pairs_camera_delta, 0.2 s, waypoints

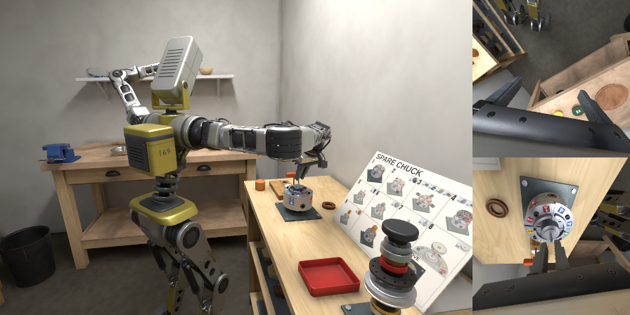R 252 75 972, -17 78 60, -88 15 -45, 14. L -317 -291 1359, 3 96 28, -78 -16 60, 110. Base. Camera 509, -3 -96 -28

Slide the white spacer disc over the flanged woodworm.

R: position x=+1 y=-26 z=+30 rotation rx=-3.5 ry=+6.4 rz=+0.0 | L: position x=+0 y=+0 z=+0 | base forward=+0 left=+0 turn_left=+0.0
